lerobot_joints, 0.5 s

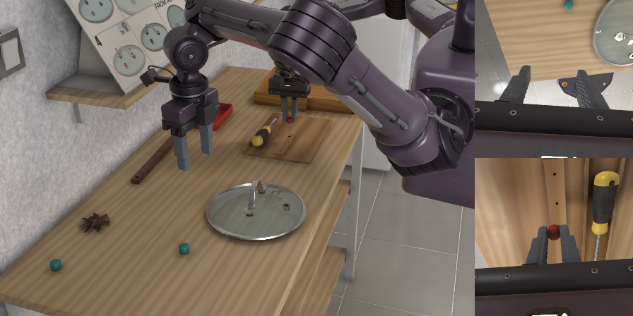R joints 107 44 -118 79 -76 15 26, 558 -312 90, 0 0 -100, 99 14 0, 16. L joints 154 39 -144 100 -79 43 127, 472 294 292, 0 -1 -100, -9 -100 1, 60. Torso joints 675. Base. Camera -89 1085 830, 44 -75 -49, -87 -49 -4
{"right_j1.pos": 107.0, "right_j2.pos": 43.6, "right_j3.pos": -118.2, "right_j4.pos": 78.8, "right_j5.pos": -76.1, "right_j6.pos": 14.9, "right_j7.pos": 25.8, "right_grip.pos": 14, "left_j1.pos": 153.9, "left_j2.pos": 39.5, "left_j3.pos": -143.7, "left_j4.pos": 100.0, "left_j5.pos": -78.7, "left_j6.pos": 42.9, "left_j7.pos": 127.3, "left_grip.pos": 55, "t1.pos": 674.9, "forward.pos": 0.0, "left.pos": 0.0, "turn_left.pos": 0.0}

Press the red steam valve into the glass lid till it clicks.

{"right_j1.pos": 109.5, "right_j2.pos": 38.4, "right_j3.pos": -116.7, "right_j4.pos": 95.8, "right_j5.pos": -74.1, "right_j6.pos": 13.4, "right_j7.pos": 47.5, "right_grip.pos": 0, "left_j1.pos": 153.9, "left_j2.pos": 39.4, "left_j3.pos": -143.7, "left_j4.pos": 99.8, "left_j5.pos": -78.8, "left_j6.pos": 43.1, "left_j7.pos": 127.1, "left_grip.pos": 55, "t1.pos": 673.8, "forward.pos": 0.1, "left.pos": 0.0, "turn_left.pos": 0.0}
